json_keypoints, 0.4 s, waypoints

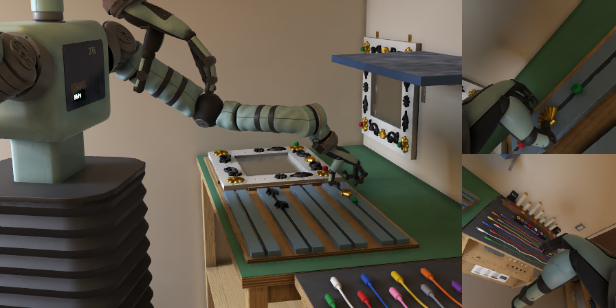R 399 -395 394, 0 0 -100, 100 0 0, 81, tips 13 -10 103, 18 89 104, 3 90 105. L 619 301 40, -1 0 -100, -94 -35 1, 21, tips 14 -16 90, 14 -63 91, 5 -36 62. Base. Camera 638 -1148 495, -21 95 -24, 98 21 -3
{"right": {"points": [398.3, -395.7, 514.1, 348.3, -395.2, 393.9, 448.9, -395.4, 394.2], "thumb": [12.6, -10.3, 103.3], "index": [17.8, 89.0, 104.3], "middle": [3.4, 89.6, 105.3]}, "left": {"points": [619.8, 300.8, 159.8, 599.4, 293.6, 39.9, 638.1, 308.2, 39.6], "thumb": [13.9, -15.8, 90.4], "index": [13.6, -63.2, 91.1], "middle": [5.3, -36.4, 62.4]}, "base": [0.0, 0.0, 0.000]}

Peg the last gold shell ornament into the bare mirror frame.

{"right": {"points": [397.7, -395.3, 514.2, 347.7, -394.9, 394.0, 448.3, -395.1, 394.3]}, "left": {"points": [618.6, 301.2, 134.9, 598.4, 294.0, 15.0, 637.5, 308.8, 14.8], "thumb": [13.9, -15.7, 90.4], "index": [13.4, -62.8, 91.5], "middle": [5.3, -36.4, 63.1]}, "base": [0.0, -0.1, 0.000]}
